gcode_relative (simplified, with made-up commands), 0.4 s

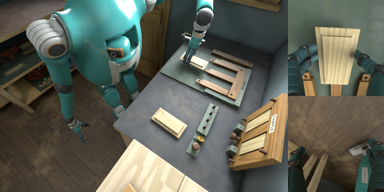R -34 -403 358, 23 4 -97, -78 61 -16, 126, tips 0 -75 146, 12 74 147, -12 74 147. L 322 325 914, 0 1 -100, -14 99 1, 72, tips 0 45 145, 12 -43 146, -12 -43 146. Base. Camera 577 -313 1461, -40 39 -83, 71 70 -1

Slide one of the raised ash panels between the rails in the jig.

T2 G91 G1 X-17.8 Y47.4 Z-23.3 A-0.1 B-0.1 C1.1 S56.8
